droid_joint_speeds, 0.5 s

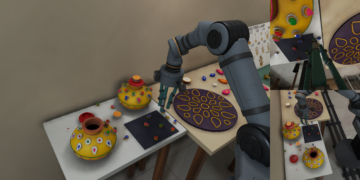R joints 58 -47 44 85 -13 61 -62, 563 -201 816, 0 5 -100, 53 -85 -4, 31. Torso joints 667. Base. Camera 69 353 1426, 64 -49 -59, -56 -82 7

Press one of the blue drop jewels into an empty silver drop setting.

[0.00, 0.03, 0.08, -0.03, -0.06, -0.09, -0.02, 0.76, 0.000, 0.000, 0.000, 0.000]
